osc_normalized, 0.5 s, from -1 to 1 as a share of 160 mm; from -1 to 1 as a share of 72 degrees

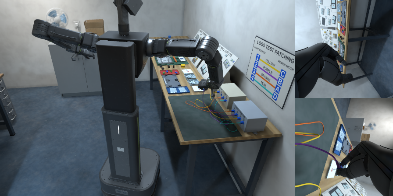R 202 -500 106, 69 -19 -70, 25 97 -1, 1, tips 11 28 106, 13 47 106, 6 38 53, -9 36 47, -18 35 43. L 312 386 218, 70 18 -69, -25 97 0, 13, tips 12 -22 104, 13 -58 106, 5 -37 62, -8 -34 56, -18 -33 50. Base. Camera -1170 -445 836, 83 21 -52, 24 -97 -1

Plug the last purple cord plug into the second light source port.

[0.122, -0.260, -0.055, -0.004, -0.001, -0.415, 1.00, -0.006, 0.003, 0.001, 0.000, 0.000, 0.000, 0.000, 0.000, 0.000, 0.000, 0.000, 0.000, 0.000, 0.000, 0.000, -0.002, 0.001, 0.000, 0.000, 0.000, 0.000, 0.67, 0.000, 0.000, 0.000, 0.000, 0.000, 0.000, 0.000, 0.000, 0.000, 0.000, 0.000, 0.000, 0.000, 0.000, 0.000, 0.000, 0.000, 0.000]
